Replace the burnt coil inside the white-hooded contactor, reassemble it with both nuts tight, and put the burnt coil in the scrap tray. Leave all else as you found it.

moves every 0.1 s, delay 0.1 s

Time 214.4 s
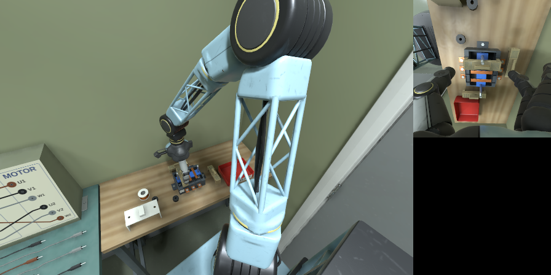C541 R468666387500600500459500591120t500427676i530625657m500570678r470624657e525512332

R500502500
hold
hold
hold
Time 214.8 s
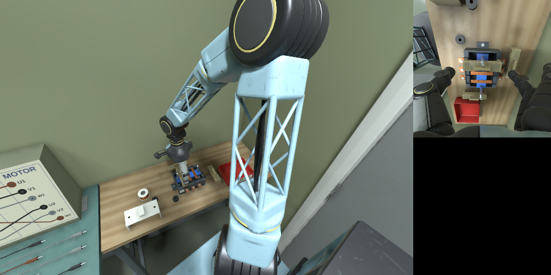C541 R468667387500600500460500591120t500427676i530625657m500570678r470624657e525512333

R500506500500499500500
R500513501
R500519501
R500519500
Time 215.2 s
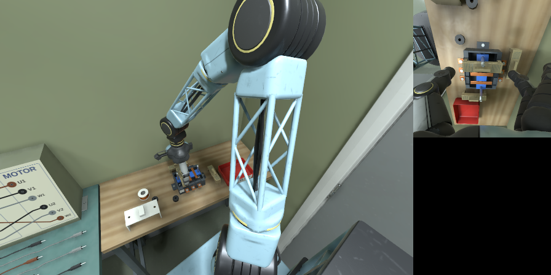C541 R468669387500600500459500591120t500427676i530625657m500570678r470624657e525513336

R500518499
R500515500
R500510500
R500506500
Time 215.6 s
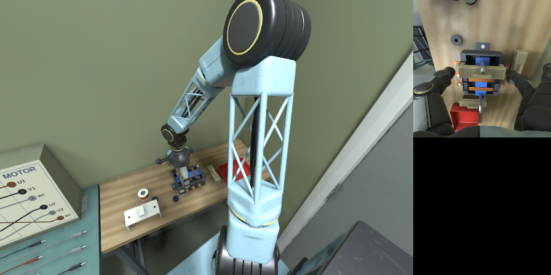C541 R468676387500600500459500591120t500427676i530625657m500570678r470624657e523516342

hold
hold
hold
hold
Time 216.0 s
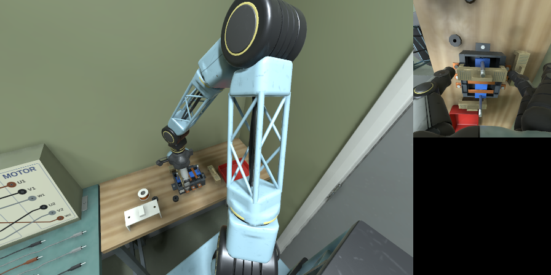C541 R468678387500600500459500591120t500427676i530625657m500570678r470624657e523517343

Rt500503500m500498500
Rt500507500m500494500
Rt500510500m500491500
Rt500510500m500489500
Rm500496500
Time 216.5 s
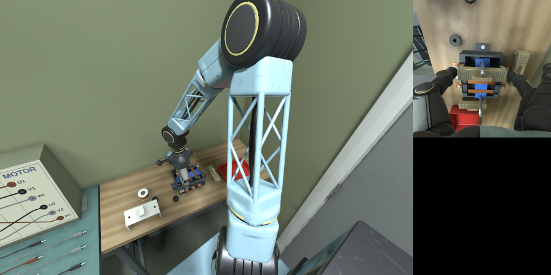C541 R468678387500600500459500591106t500434676i530625657m500563678r470624657e523517343

Rt500495500m500499500
Rt500510501i500496503m500475499r500497503
Rt500528499i500494505m500450492r500493506
Rt500543495i500492506m500435482r500493506
R501500499i500492506r500492506
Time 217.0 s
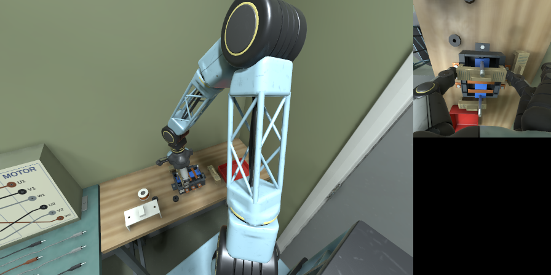C541 R468678387500600500459500591100t500436677i530621659m500559678r470622659e523517343

R501499499t500544493i500492506m500436481r500492506
R501497499t500540494i500492505m500440483r500492506
R500491499t500535496i500492505m500446487r500492505
R500481500t500529497i500492505m500452490r500492505
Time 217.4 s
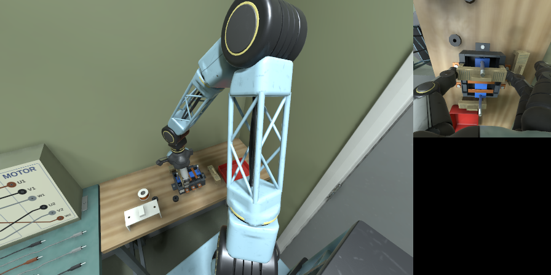C541 R468678387500600500459500591098t500437676i530612666m500559678r470612667e523517343

R500473500t500526498i500493504m500457492r500492505e508490479
R501467500t500524499i500493504m500461494r500492505e508489474
R500466500t500522499i500494504m500464495e506489472
R500467500t500520500i500495503m500467496
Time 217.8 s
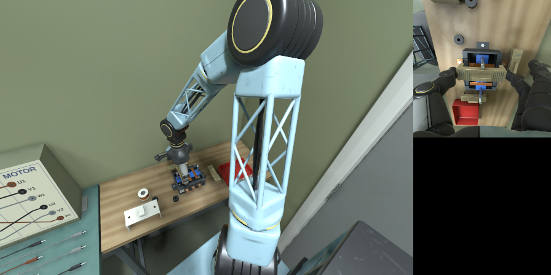C541 R468668387500600500459500591099t500436676i530603672m500559678r470603673e525513335

R497473497i500494503m500468496r500499500
R493481493t500519500m500469497
R483491483t500522499m500466495r500499500
R472502472t500533497i500500501m500451489r500498500
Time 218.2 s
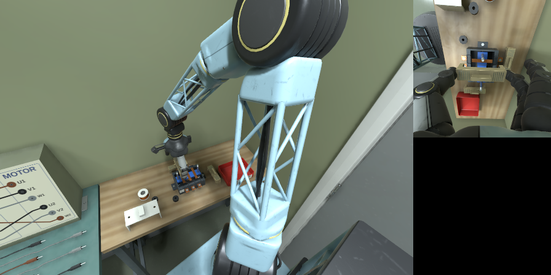C541 R467657386500600500459499591100t500436676i530596675m500559678r470599675e525509324

R467513466t500544493m500436480r500498501e489503508
R468524466t500546493m500434479r500498501e489507521
R472531470i500499500r500498501e486511529
R477537476
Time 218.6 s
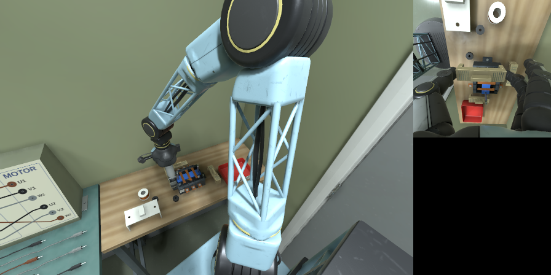C541 R456661374500600501459500591099t500436676i530597676m500558678r470597675e521509326

R483543482
R490546490
R496545496
R500536499500500500500i500499500r500499500
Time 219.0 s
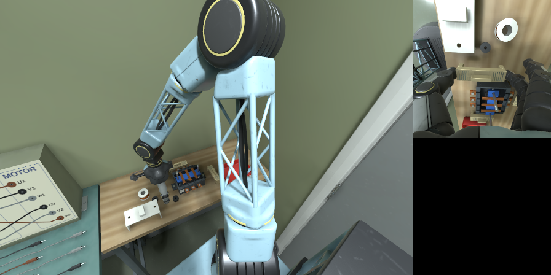C541 R448678366500600500459500591098t500436676i530596676m500558678r470595676e511516340

R501523500
R501511500
R500504500
R500501500
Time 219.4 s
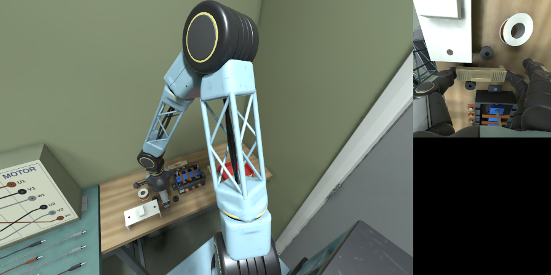C541 R448689366500600500459500591098t500436676i530594676m500558678r470594676e505521348

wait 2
Rt500533497m500452490
Rt500510500m500485499
Rt500499500m500500501
hold
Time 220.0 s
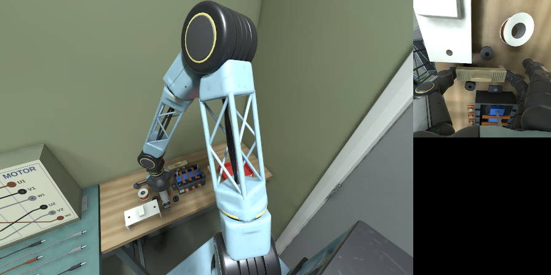C541 R448689366500600500459500591100t500435676i530594676m500559678r470594676e504521348

Rt500499500m500500501
Rm500499500
Rt500497501i500502499m500502500r500502499
Rt500492500i500513494m500508499r500513494
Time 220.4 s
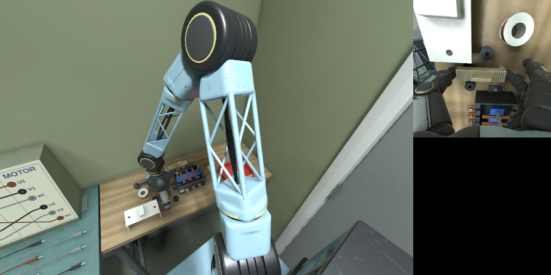C541 R448689366500600500459500591104t500433676i530594676m500561679r470594676e504521348

Rt500490500i500520489m500511499r500520489
Rt500493500i500519488m500508500r500520488
Rt500497500i500516489m500503500r500516489
Rt500501500i500511491r500511491
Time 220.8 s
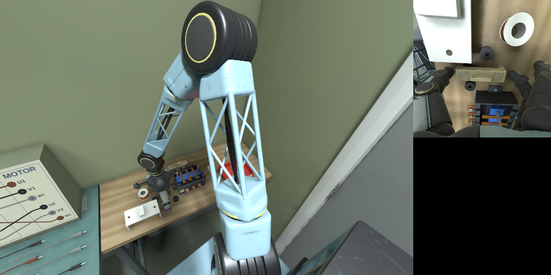C541 R448689366500600500459500591123t500424676i530614665m500571678r470615665e504521348

R500498500i500507494r500507494
R500492500t500503500
R500486500i500503497e512495493
R500483500t500502500i500503497r500501499
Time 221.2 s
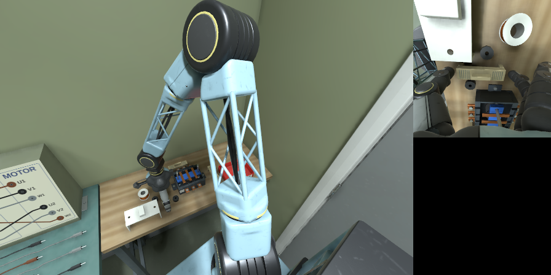C541 R448687366500600500459500591121t500426676i530619662m500570678r470623658e505520347

R500484500i500503497r500501499
R500488500i500503497
R500493500i500503497
hold
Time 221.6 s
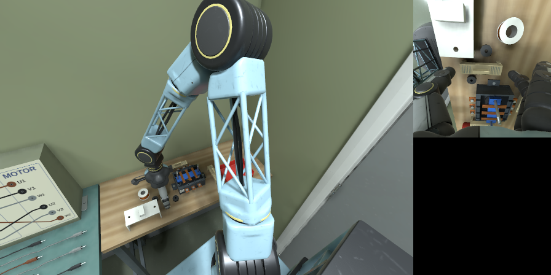C541 R448681366500600500459500591120t500427676i530617664m500570678r470624657e509517343

R500499500i500505496
Ri500506495
hold
Ri500507494
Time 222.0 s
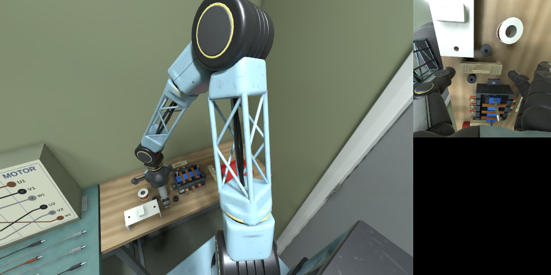C541 R448681366500600500459500591119t500427676i530618663m500570678r470624657e510517343

R500496500t500503500m500496500
R500490500t500507500m500493500
R501484501t500510500m500490500
R503481503t500510500m500489500
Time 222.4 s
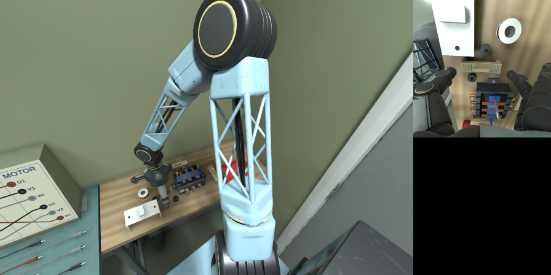C541 R448678366500600500459500591111t500431676i530624657m500565678r470624657e510516341

R508479507m500489500
R512479511t500506499m500489500
R516479515t500506499m500489500
R518480517t500507500m500488500
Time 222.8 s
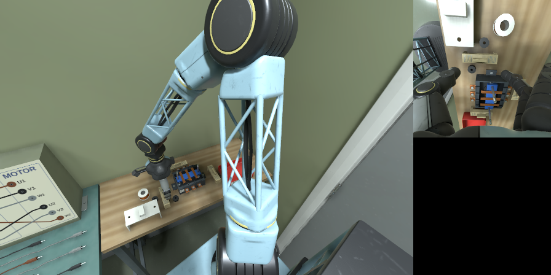C541 R451670369500600500459500591089t500440676i530625657m500552678r470624657e515513335

R520481519t500508500m500488500e517494487
R520482519t500509500m500488500
R520486519t500509500m500489500
R520491518t500510500m500489500
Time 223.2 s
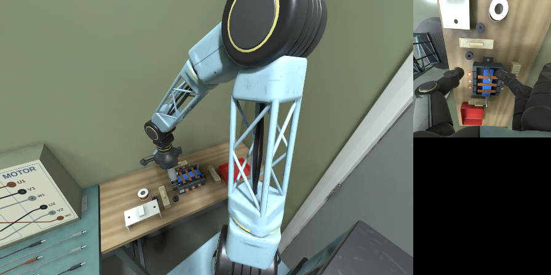C541 R459663376500600500459500591066t500449676i530625657m500538678r470624657e522510328

R520496518t500511500m500488500
R520501519t500512500m500494500
R519510518t500512500m500495500
R517520516t500512500m500496500
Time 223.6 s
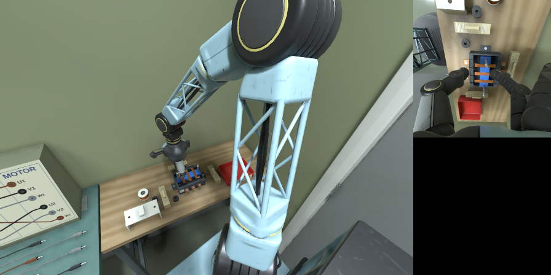C541 R467662384500600500459500591043t500461676i530625657m500527678r470624657e525510328

R513525512t500512500e507512527
R509526508t500505499i500499501m500491498r500499501
R505520504t500517494i500496503m500473489r500494505
R502513501t500502500i500500499m500501500r500501500
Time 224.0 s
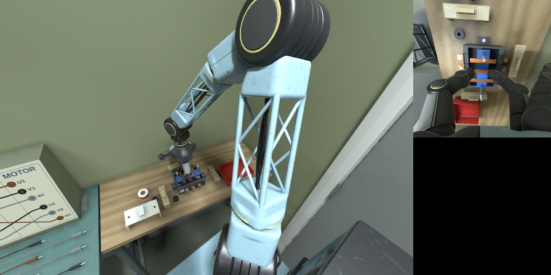C541 R472671388500600499459501591024t500472676i530624657m500519677r470624657e528514337

R500505500t500501501i500501498
R500502500
Ri500502499
R500501500i500500501
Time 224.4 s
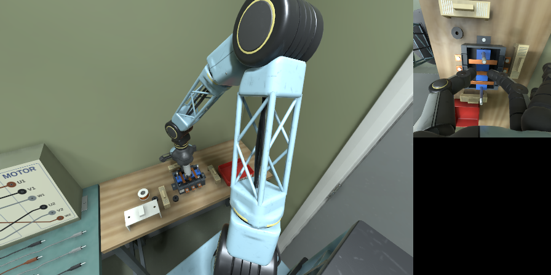C541 R472674388500600500459500591023t500475675i530624657m500522678r470624657e528516340

Ri500500501
R500500500
hold
hold
hold
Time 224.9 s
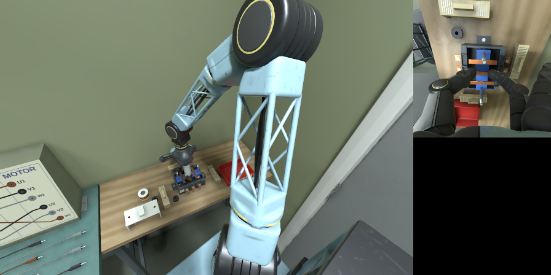C541 R472674388500600500459500591025t500475676i530623658m500523678r470625657e528516340

R500504500i500502498
R499508501
R499511501
R499510501
R500508499
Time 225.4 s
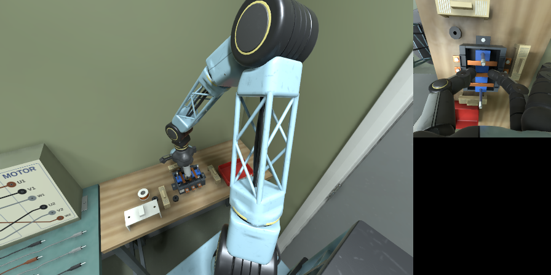C541 R472676389500600500459500591025t500475676i530623659m500523678r470625657e527517343

R501505500
R500502500
hold
hold
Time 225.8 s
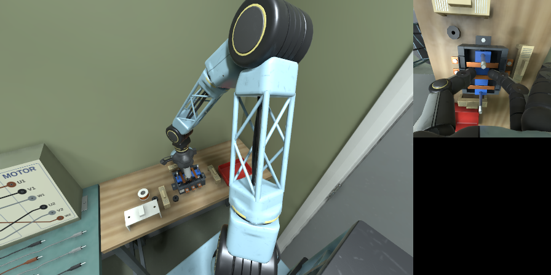C541 R472679389500600500459500591025t500475676i530623659m500523678r470625657e527518345

hold
Rt500501500i500502498m500499500
Rt500504500m500496500
hold
Rt500504500m500496500
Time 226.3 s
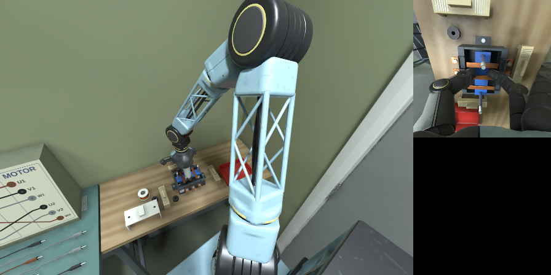C541 R472679389500600500459500591021t500477676i530622659m500521678r470625657e526518345

Rt500504500m500496500
Rt500504500m500496500
Rt500504500m500501500
Rt500504500m500501500
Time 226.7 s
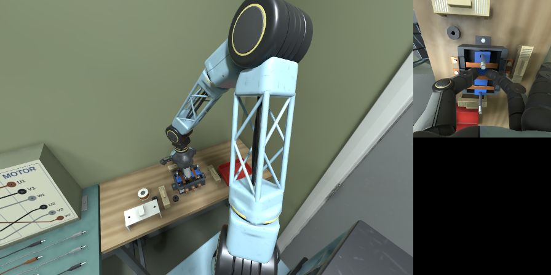C541 R472679389500600500459500591014t500481676i530622659m500518678r470625657e526518345

Rt500504500
Rt500504500
Rt500504500
Rt500500499m500498500
Rt500513494i500500499m500477490r500496503
